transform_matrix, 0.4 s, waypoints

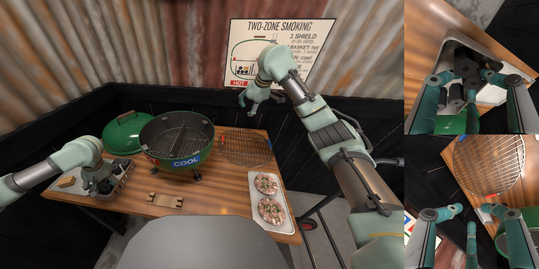R 661 -215 265, 42 0 -91, -37 91 -18, 40, tips 0 -28 146, 24 14 146, -24 14 147. L 420 419 44, 13 26 -96, -80 60 6, 35, tips 0 26 146, 22 -12 147, -22 -12 146. Base. Head 0 40. Camera 111 1 571, 76 0 -65, 0 -100 0
right matrix: -0.829 -0.372 0.418 0.661 -0.411 0.911 -0.004 -0.215 -0.379 -0.175 -0.908 0.265; gripper: 0.040; thumb: 0.000 -0.028 0.146; index: 0.024 0.014 0.146; middle: -0.024 0.014 0.147
left matrix: -0.587 -0.799 0.128 0.420 -0.757 0.598 0.262 0.419 -0.286 0.057 -0.957 0.044; gripper: 0.035; thumb: 0.000 0.026 0.146; index: 0.022 -0.012 0.147; middle: -0.022 -0.012 0.146
base: 0.000 0.000 0.000
head: 0.001 0.700

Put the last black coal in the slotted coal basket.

right matrix: -0.829 -0.372 0.418 0.661 -0.411 0.911 -0.004 -0.215 -0.379 -0.175 -0.909 0.265
left matrix: -0.587 -0.799 0.128 0.420 -0.757 0.598 0.262 0.419 -0.286 0.057 -0.957 0.050; gripper: 0.037; index: 0.023 -0.014 0.147; middle: -0.023 -0.013 0.146
